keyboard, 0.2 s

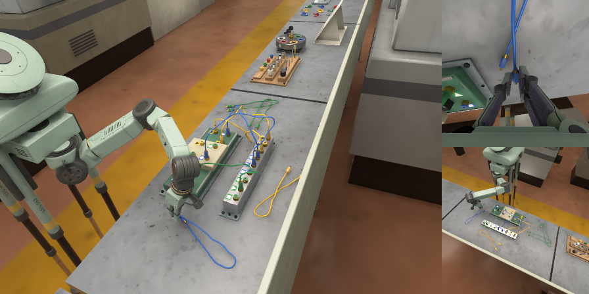R -233 819 664, -31 95 11, -54 -8 -84, 13. Base. Camera 893, -6 63 77, 100 9 0

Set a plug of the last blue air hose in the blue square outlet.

> d11 r42 w9 i1 q2 l8 x13
